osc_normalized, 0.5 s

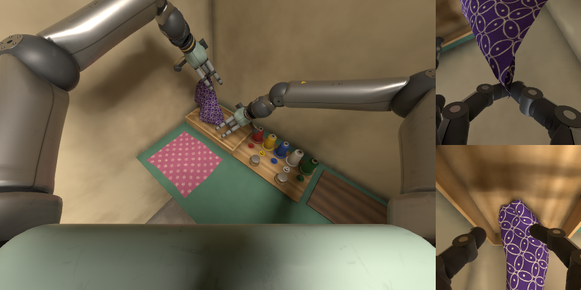R 642 -80 911, 49 34 -80, -69 72 -11, 46, tips 0 -33 145, 23 102 129, 0 30 147, -23 103 129. L 742 40 1107, 38 -40 -83, 90 38 22, 0, tips 0 10 143, 23 -78 145, 0 -4 144, -23 -78 145. Base. Head 0 56. Camera 125 0 1454, 56 0 -83, 0 -100 0

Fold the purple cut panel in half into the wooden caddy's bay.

[0.000, 0.000, 0.000, 0.000, 0.000, 0.000, 0.26, 0.000, 0.000, 0.000, 0.000, 0.000, 0.000, 0.000, 0.000, 0.000, 0.000, 0.000, 0.000, 0.008, -0.001, -0.003, 0.000, 0.000, 0.000, 1.00, 0.000, 0.000, 0.000, 0.000, 0.000, 0.000, 0.000, 0.000, 0.000, 0.000, 0.000, 0.000, 0.000, 0.000, 0.000, 0.000, 0.000]
